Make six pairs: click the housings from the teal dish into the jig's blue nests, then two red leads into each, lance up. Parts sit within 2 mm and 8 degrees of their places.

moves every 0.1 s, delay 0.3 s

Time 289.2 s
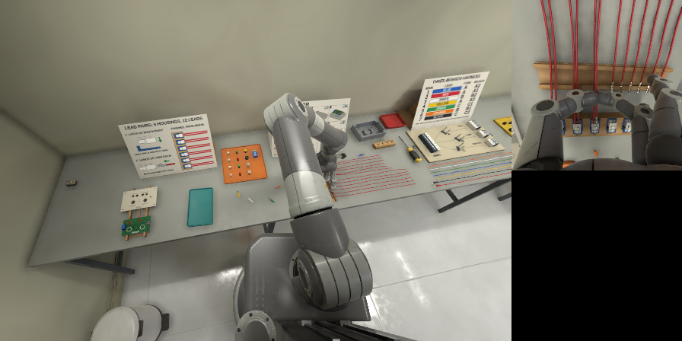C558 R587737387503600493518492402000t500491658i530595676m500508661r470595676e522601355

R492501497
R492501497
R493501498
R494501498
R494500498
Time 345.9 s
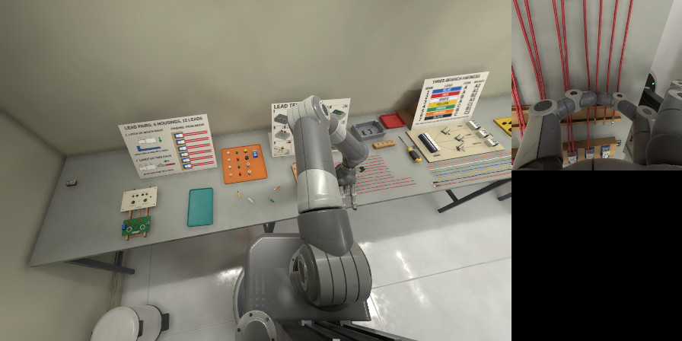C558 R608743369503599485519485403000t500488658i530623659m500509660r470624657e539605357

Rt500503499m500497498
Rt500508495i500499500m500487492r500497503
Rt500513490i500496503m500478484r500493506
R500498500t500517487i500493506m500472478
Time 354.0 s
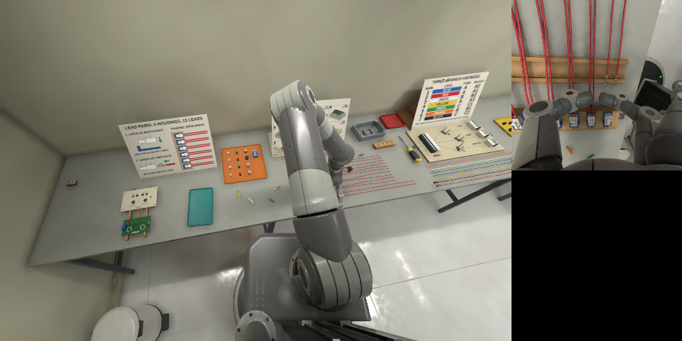C558 R591735366504600491518490402008t500483658i530624657m500513660r470625657e527591354

R516514498
R507515500
R502512500
R500506500
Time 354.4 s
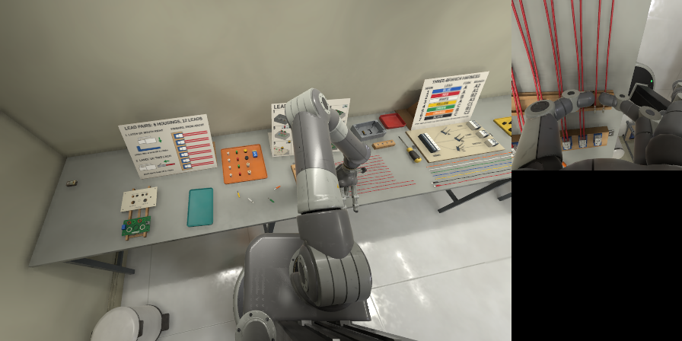C558 R606738364502599485518485403006t500484658i530624657m500513660r470625657e537599357

hold
hold
hold
hold
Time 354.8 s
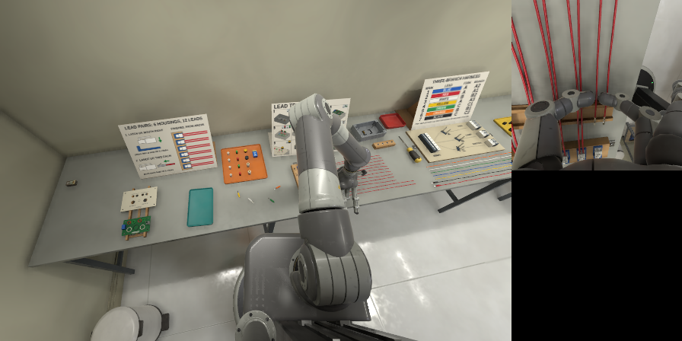C558 R609743364503599485518485403006t500484658i530624657m500513660r470625657e540603357

hold
hold
hold
hold
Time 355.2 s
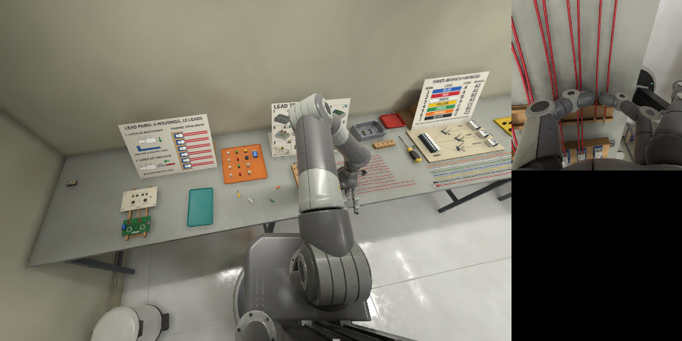C558 R609743364503599485518485403006t500484658i530624657m500513660r470625657e540603357

Rt500501500m500499500
Rt500505500m500495500
hold
Rm500495500
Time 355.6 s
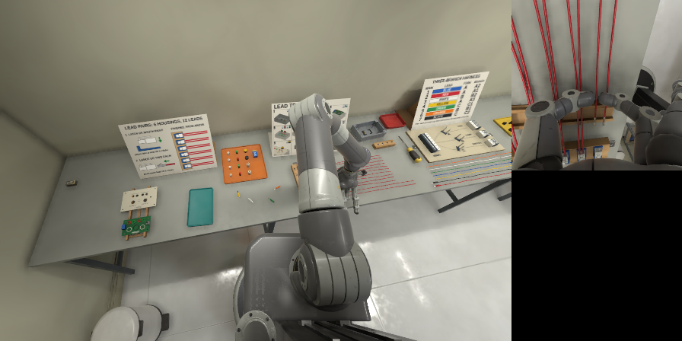C558 R609743364503599485518485403006t500484658i530624657m500513660r470625657e540603357

Rt500504500m500495500
Rt500504500m500495500
Rt500505500m500494500
Rt500505499
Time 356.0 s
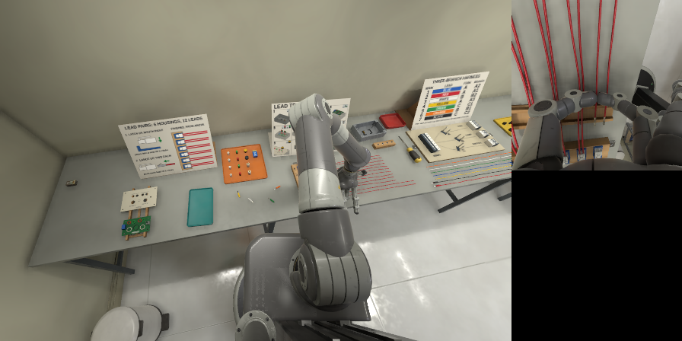C558 R609743364503599485518485403000t500488658i530624657m500509660r470625657e540603357

Rt500505496i500499502m500491494r500498501
Rt500512492i500497503m500481487r500495504
Rt500517487i500493506m500473479r500493506
R499495499t500518487i500493506m500472479r500492506
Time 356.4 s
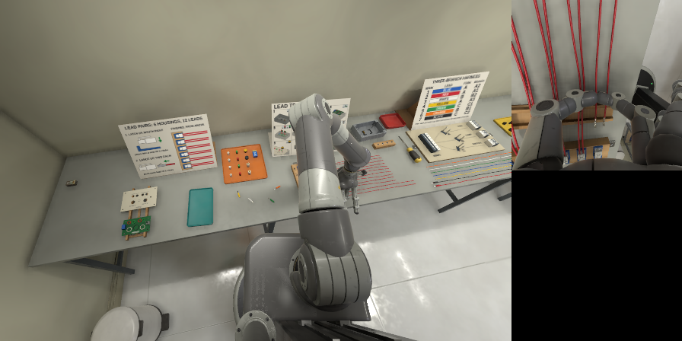C558 R609743364503599485518485403000t500490660i530624657m500508663r470625657e540603357

R497487499i500492506r500492506
R489485496503500500500i500492506r500492506
R481490493505500500500i500492506r500492505
R478496491505500500500i500492505r500492505
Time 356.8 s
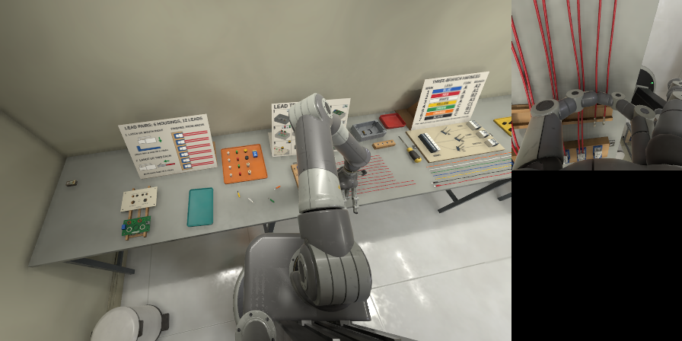C558 R608742364503599485518485403000t500490659i530619662m500508662r470618663e539602357

R479499493503500500500i500492505r500492505
R484500496i500492505r500492505
R488501498i500492505r500492505
R494500498500500500500i500492504r500493503
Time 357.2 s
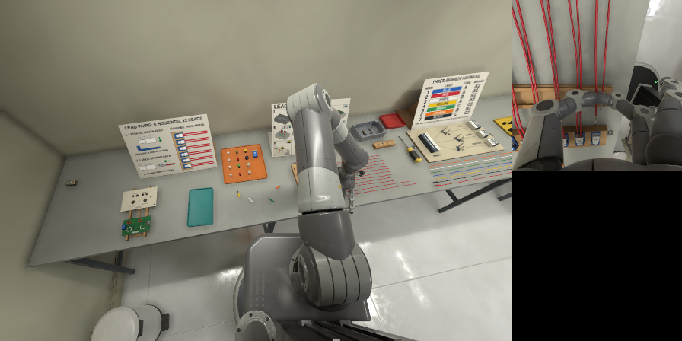C558 R601737361503600491518491402000t500490659i530610668m500507662r470608669e536593355

Ri500495502
R500500500i500497501r500497501
Ri500497501r500498501
hold
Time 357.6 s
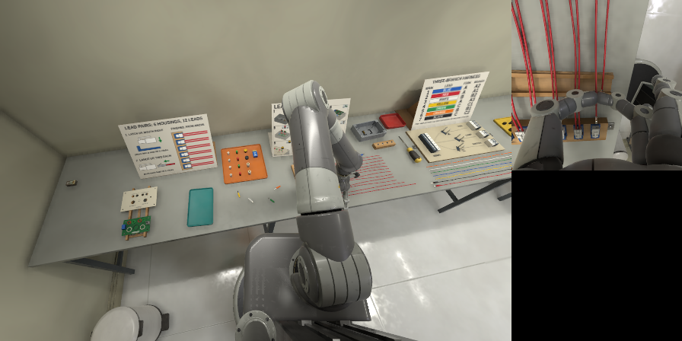C558 R596737360503600492518492402000t500490659i530600674m500507662r470599675e533591354

hold
hold
R499500502
R497500504
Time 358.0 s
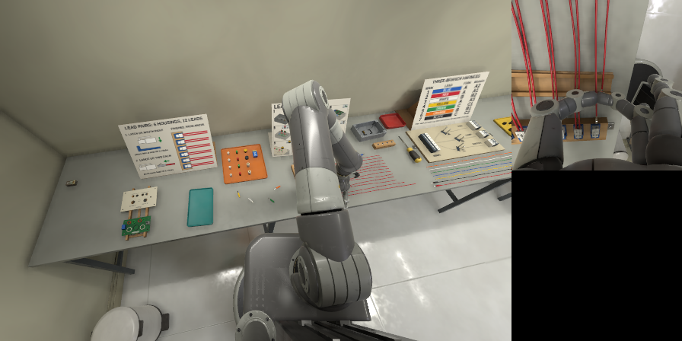C558 R596737360503600492518492402000t500490659i530596676m500507662r470595676e533591355

R496500503
R495500501
R495500499
R496500499
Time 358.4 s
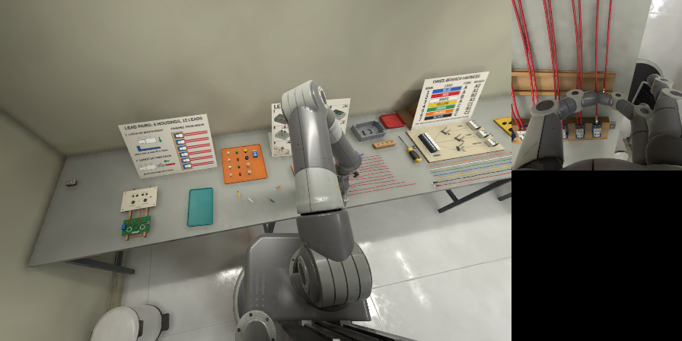C558 R595738361503600492518492402000t500490659i530595676m500507662r470595676e533591355

R496500499
R495500499
R495500499
R496500499
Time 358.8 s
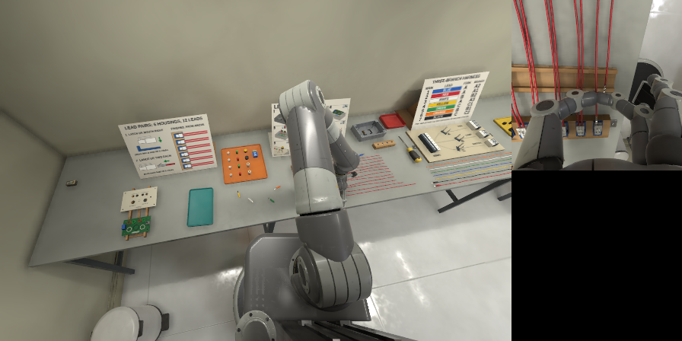C558 R593738361503600492518492402000t500490659i530595676m500507662r470595676e531591354

hold
R499500500
hold
hold
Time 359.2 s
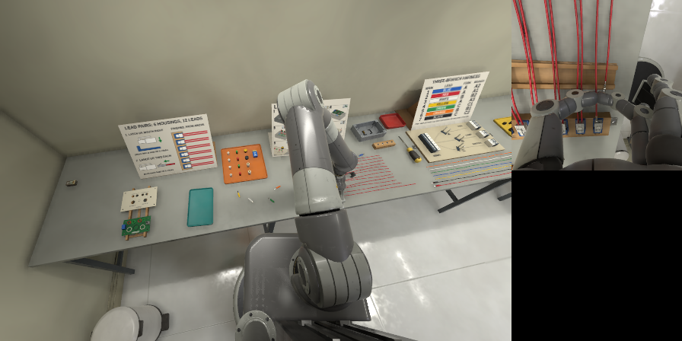C558 R591738360503600492518492402000t500490659i530595676m500507662r470595676e530590354

hold
R497500498
R493501496
R492502496
R493502497
R494501498
R494500498
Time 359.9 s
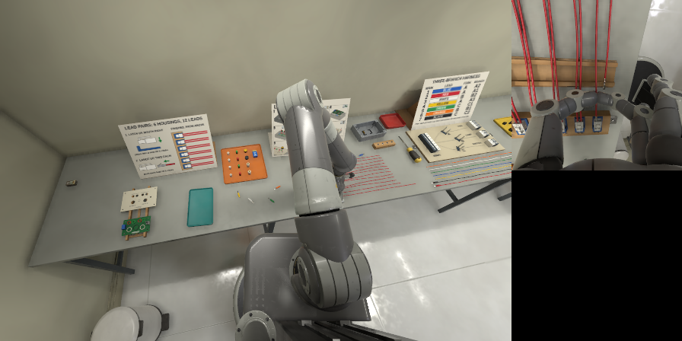C558 R590738360503600492518492402000t500490659i530595676m500507662r470595676e529590354

R494500499
R495500499
R496500499
R495500499
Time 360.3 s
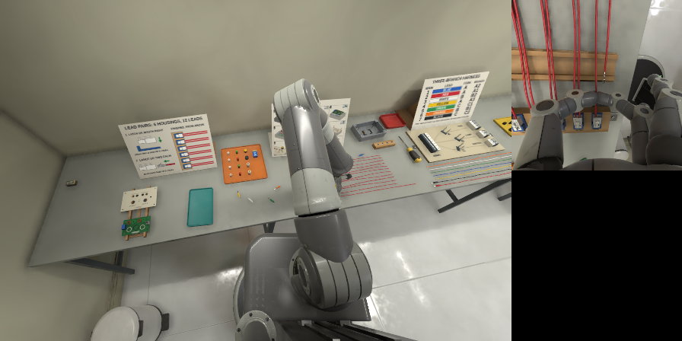C558 R587738359503600492518492402000t500490659i530595676m500507662r470595676e527589353

hold
hold
hold
R498500500
